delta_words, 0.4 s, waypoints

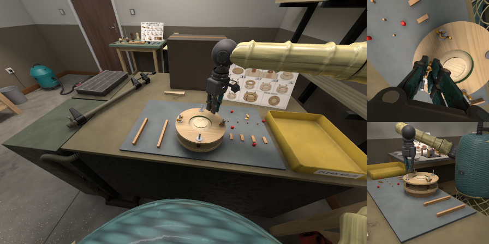R 140 350 468, -1 100 1, -77 0 -63, 11. Camera 517, 0 69 73, 100 0 0

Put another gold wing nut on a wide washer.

R left 18 up 23 away 8 ccw 34 close 5
